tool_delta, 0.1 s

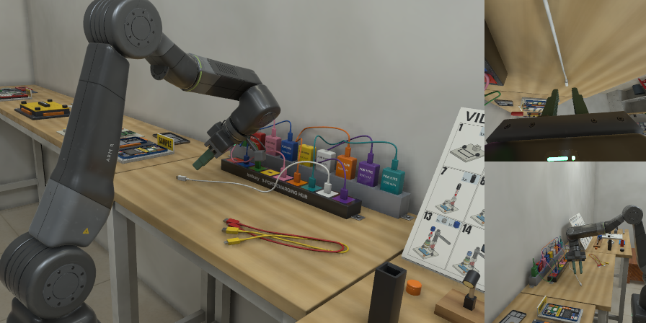R -93 327 1040, -64 72 28, -36 4 -93, 26. Base. Camera 385, 1 29 96, 100 -4 0

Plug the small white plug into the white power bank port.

R500499516495498502500 B500500500
